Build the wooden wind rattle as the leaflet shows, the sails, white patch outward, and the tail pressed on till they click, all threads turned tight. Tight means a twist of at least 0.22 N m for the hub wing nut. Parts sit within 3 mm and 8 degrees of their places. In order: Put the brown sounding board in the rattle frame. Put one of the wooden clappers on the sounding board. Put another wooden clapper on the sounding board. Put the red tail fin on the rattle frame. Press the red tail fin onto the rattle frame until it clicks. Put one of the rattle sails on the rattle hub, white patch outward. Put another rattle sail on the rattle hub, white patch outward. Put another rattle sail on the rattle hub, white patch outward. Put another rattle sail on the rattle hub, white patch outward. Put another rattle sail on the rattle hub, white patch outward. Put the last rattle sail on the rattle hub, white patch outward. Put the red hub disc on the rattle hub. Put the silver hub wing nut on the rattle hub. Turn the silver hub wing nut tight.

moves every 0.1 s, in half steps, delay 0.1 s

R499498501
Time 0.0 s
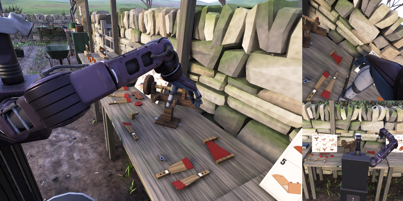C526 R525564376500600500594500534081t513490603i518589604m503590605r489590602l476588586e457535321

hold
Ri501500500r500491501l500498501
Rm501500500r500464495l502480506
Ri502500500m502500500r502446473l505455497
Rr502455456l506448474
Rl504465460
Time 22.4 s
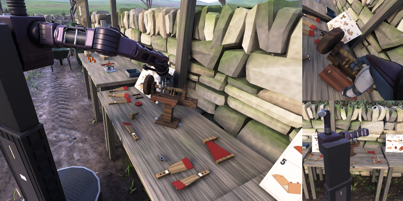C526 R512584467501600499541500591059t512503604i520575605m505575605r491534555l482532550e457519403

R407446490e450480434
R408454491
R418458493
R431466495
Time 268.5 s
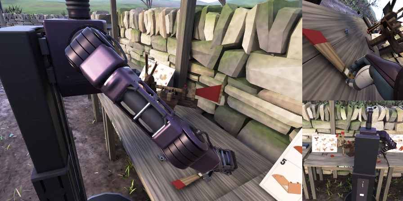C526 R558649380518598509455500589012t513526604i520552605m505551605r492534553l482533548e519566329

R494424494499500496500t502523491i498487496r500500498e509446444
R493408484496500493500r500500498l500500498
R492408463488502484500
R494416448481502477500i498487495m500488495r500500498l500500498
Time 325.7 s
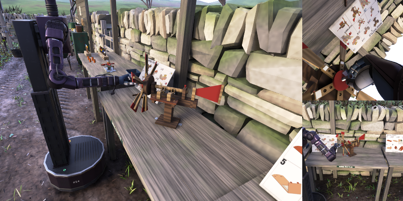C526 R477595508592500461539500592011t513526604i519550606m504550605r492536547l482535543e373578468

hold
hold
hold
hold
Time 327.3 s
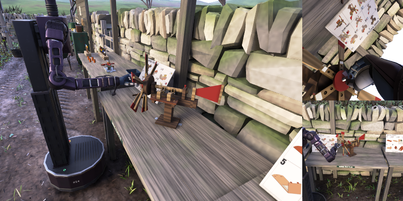C526 R478595507593500463537492593012t512525604i519550606m506551605r492536547l482535543e371581471

R506498500509498497500
R507498502509498497500
R508498500506498497500
R510498499
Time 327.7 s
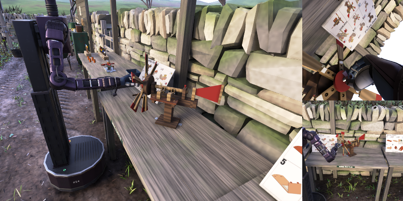C526 R480595507593501464536486592012t512525604i519550606m506551605r492536547l482535543e372581472

R509498497
R509500497
R509500497
R513498496
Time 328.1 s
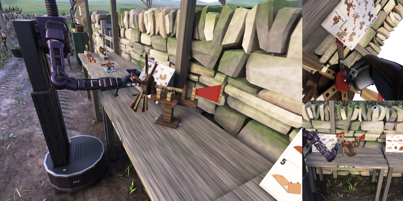C526 R481595506593501464535486592012t512525604i519550606m506551605r492536547l482535543e374581471

R514498495
R514498495501500499500
R509500497504500499500
R503498500510500496500
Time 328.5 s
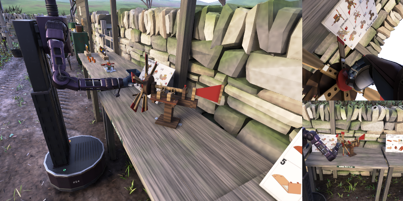C526 R484595505594501465535485592012t512525604i519550606m506551605r492536547l482535543e376580471

R503498500521500490500
R503498500530500485500
R501498501537500484500t503523491i499488495
R501498501538500482500
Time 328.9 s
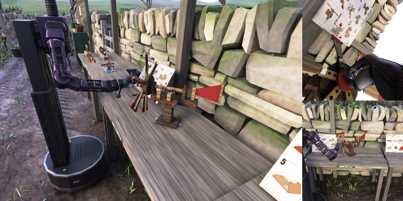C526 R484595505594500465534469589012t511525604i519549605m506551605r492536547l482535543e378579470

R500498500540500481500
R501498501540500481500t505523491i497490496m499487493
R501498501538500482500
R501498501536500485500
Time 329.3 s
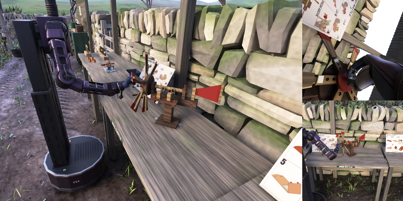C526 R484595505594498465528440575011t510526604i521548605m506551605r492536547l482535543e382581474

R501498501523500489500
Rt508523491
hold
hold
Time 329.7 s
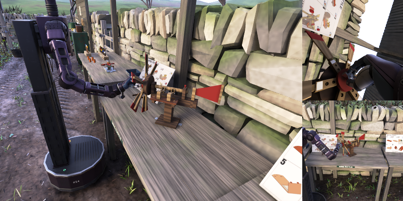C526 R484595505593498465524432569011t511525604i521549605m506551605r492536547l482535543e383582476

Rt504515496i498494498m499492497
Rt499503499i500499499m500499499
Rt498499500i500501500m500502500
Rt499497500i500504500m500504500
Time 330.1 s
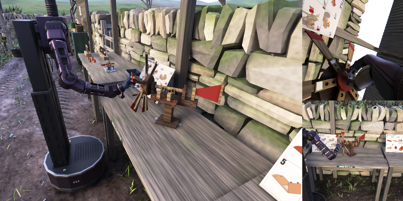C526 R484595505593498465524432569014t511524604i521550605m506552605r492536547l482535543e383582477

Rt500493500i501510500m500508500r500499501l500500501
Rt501484500i500520500m500517500r500500503
Rt501486500i499516500m500514500r500499503l500498504
Rt501493500i499509500m499509500r500498504l500499503
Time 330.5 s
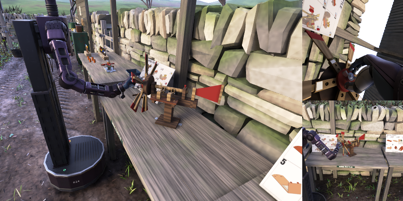C526 R484595505593498464525432569037t511514605i521563606m506563605r492536549l481535544e383582477

Rm499502500r500498505l501498505
Rr500499504
R497500506r500500503l501499503
R494502514
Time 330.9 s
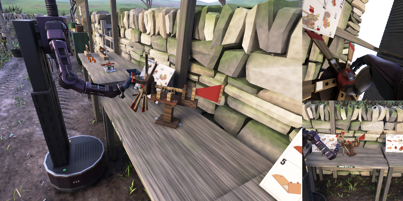C526 R484595505593498464525432569045t512510604i520568605m505568605r492534554l482533549e383582477

R495502524r500500501
R502498531
R509492533
R511488531
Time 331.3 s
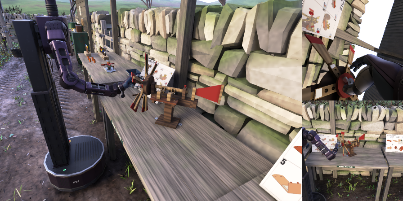C526 R485595510593498464525432569045t512510604i520568605m505568605r492534555l482532550e384583479

R509484527
R507480521
R505474514t502505500
R501470507t502506500
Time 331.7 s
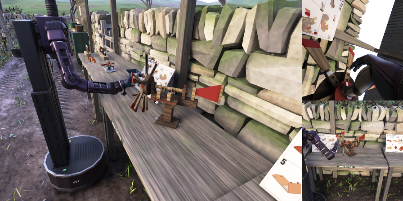C526 R486592514593498464525432569050t513505604i520568605m505568605r492534555l482532550e384584481

R497470500500500500500t500508500
R494472491t497509500
R490476484t494509500
R489484477t494506500
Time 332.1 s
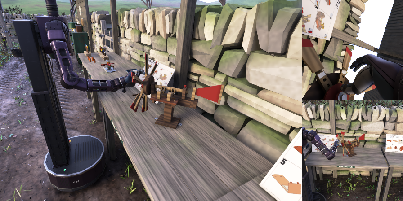C526 R486587514593498464525431568045t517510605i520568605m505568605r492534555l482532550e384583479

R488492476
R488502476t494501499
R489510477t494498499
R490518481t494496499
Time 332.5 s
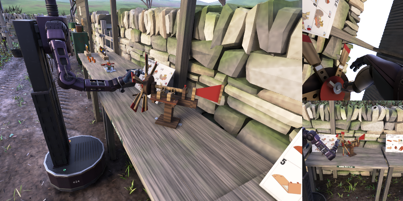C526 R484586509593498464525431568038t514517604i520568605m505568605r492534555l482532550e382582476

R493524487t495494500
R497528494t496492500
R501530501t498491501
R505528511t500490501
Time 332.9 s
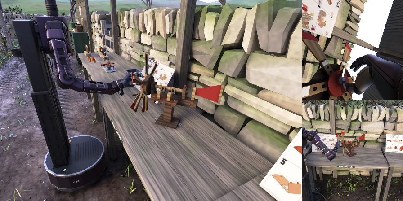C526 R483591507593498464525432569041t508515604i520568605m505568605r492534555l482532550e382581475

R508524520t502491501
R511514526t504493500
R509506527t505496500
R509496527t507499500
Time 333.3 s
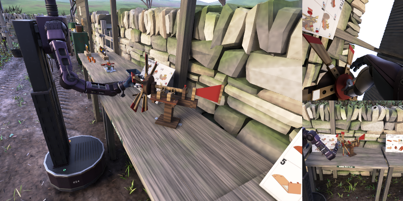C526 R485594510593498464525432569050t507505604i520568605m505568605r492534555l482532550e384583479

R508490526t507501501e504510518
R508482523t507504501
R505476517t507506501
R503470509t505509500
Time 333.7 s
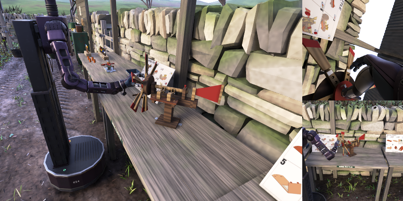C526 R486592514593498464525432569053t513502604i520568605m505568605r492534555l482532550e384584482

R499468501t503510500
R494470491t500511500
R490476484t497510500
R489484477t495509500
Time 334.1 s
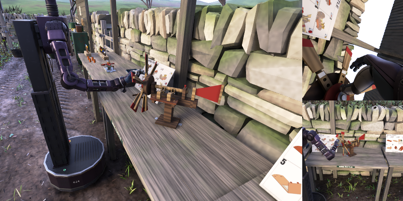C526 R486587513593499464525432569045t519510605i520568605m505568605r492534555l482532550e383583479

R488492476t494506499
R488502476t492503499
R489510477t492500499
R490518481t492497500
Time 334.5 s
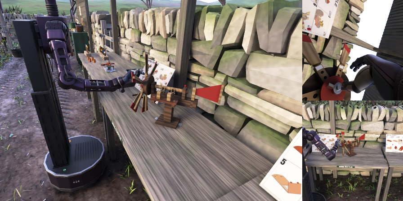C526 R484587508593498465525431568037t516519604i520568605m505568605r492534555l482532550e381582475

R493522487t493494500
R497528494t494492501
R501528501t496490501
R505528511t498488501
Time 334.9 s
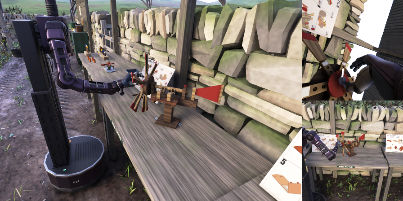C526 R483591507593498464525431569038t508518604i520568605m505568605r492534555l482532550e381582476

R508524517t501488501
R509516524t503489500
R511508528t505492500
R511498528t507495500
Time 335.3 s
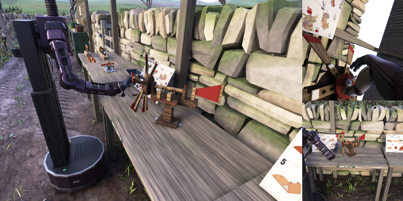C526 R485594510593498464525432569050t506506604i520568605m505568605r492534555l482532550e383584480

R509490527t508499501
R508482523t508502501
R505476517t508505501
R503472509t506509501
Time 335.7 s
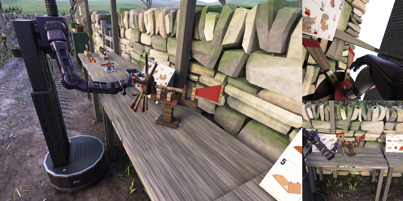C526 R486591514593498464525432569055t513500604i520568605m505568605r492534555l482532550e384584481

R499470501t504511501
R494470491t501513500
R492474483t497513500
R489482477t495511499
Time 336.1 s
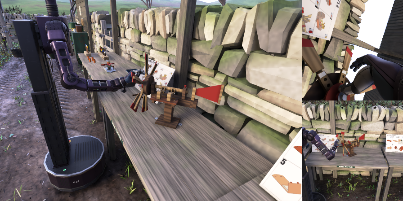C526 R486587513593499464525432569046t520509605i520568605m505568605r492534555l482532550e383583479

R488492476t494508499
R488502476t492505499
R488508479t491501500
R492510483t491497500
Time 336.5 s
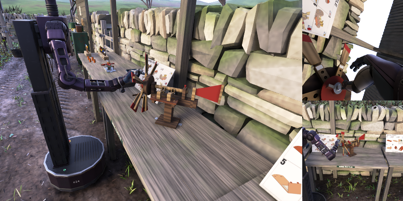C526 R484586508593498465525431568036t517519603i520568605m505568605r492534555l482532550e381582475

R495510489t491495501
Rt492492501
Rt494491501
Rt497491500
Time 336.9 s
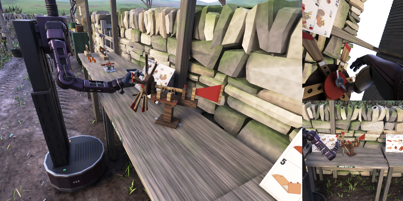C526 R483588507593498464525431568039t509517604i520568605m505568605r492534555l482532550e381581475

Rt499491500
Rt501492500
R499504501t502493500
R499508499t503494500
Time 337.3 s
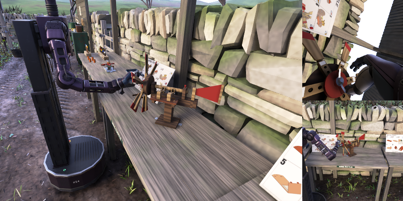C526 R483588507593498464525432569045t509510604i520568605m505568605r492534555l482532550e381581475

R497514500
R499520501t503496500
R501524507t503498500
R504522513
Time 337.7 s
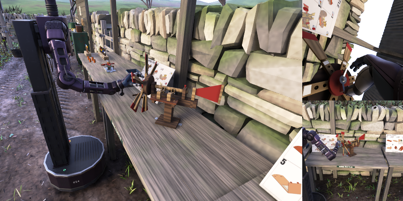C526 R483591506593498464525432569048t510508604i520568605m505568605r492534555l482532550e381581475

R505518517t504499500
R508514520t504500500
R508510523t504501500
R508504520t505502500
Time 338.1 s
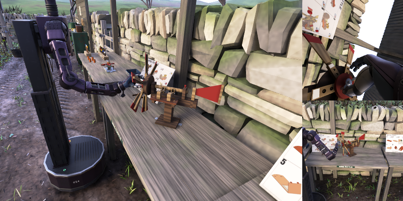C526 R485594510593498464525432569049t510507604i520568605m505568605r492534555l482532550e383583479

R505500514t505503500
Rt506505500
Rt507506500
Rt508507500
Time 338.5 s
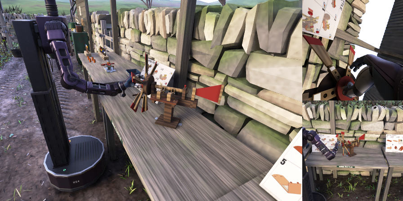C526 R485594511593498464525432569050t510506604i520568605m505568605r492534555l482532550e384584480

Rt508508500
R501498507t508508500
R501498510t508509500
R504496513t508510500
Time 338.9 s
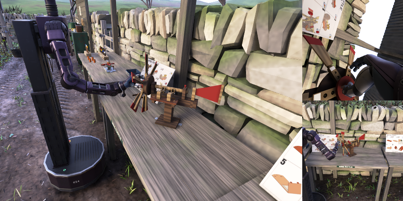C526 R485594511593498464525432569049t511506604i520568605m505568605r492534555l482532550e384584480

R505496514
R505496517t508512500
R505494517t509513500
R507494519t509514500
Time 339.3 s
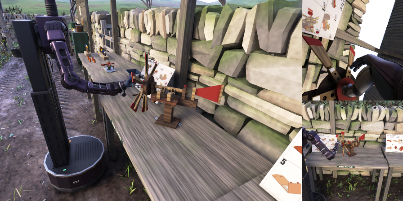C526 R486594512593498464525432569051t511505604i520568605m505568605r492534555l482532550e384584481

R507494519t510516500
R507494519t510518499
Rt511521499
Rt511523499
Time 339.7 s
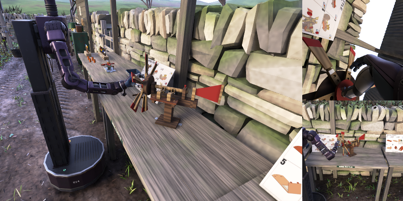C526 R486594513593498464526432569053t510502604i520568605m505568605r492534555l482532550e385584482

R505496514t511525498
Rt512526498
Rt512527497
Rt512529497
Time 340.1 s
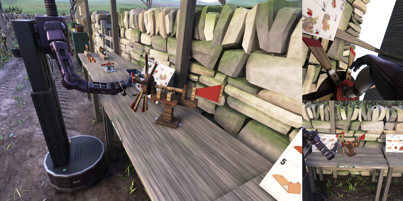C526 R486594513593498464526432569053t510502604i520568605m505568605r492534555l482532550e385584482

R505492514t513530496
R505488517t513531495
R507486519t513532495
R507484519t512534494
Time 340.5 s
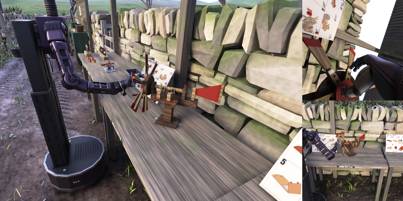C526 R486593513593499464526432569053t512503604i520568605m505568605r492534555l482532550e384584482

R508484520t511535494
R508484520t510536493
R508484520
Rt509538492
